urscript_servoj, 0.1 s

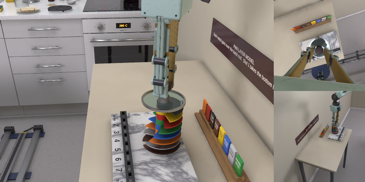R joints 13 39 85 0 56 -170, 865 -188 1080, 0 0 -100, -39 -92 0, 46. Torso joints 145. Base. Camera 779 -788 1377, 3 88 -47, 100 -4 0
servoj([0.2208, 0.6827, 1.4922, -0.0028, 0.9698, -2.9633])
rq_move(189)
set_torso([0.145])
set_base([0.000, 0.000, 0.0000])

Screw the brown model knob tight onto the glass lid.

servoj([0.2208, 0.6828, 1.4921, -0.0028, 0.9698, -2.9558])
rq_move(218)
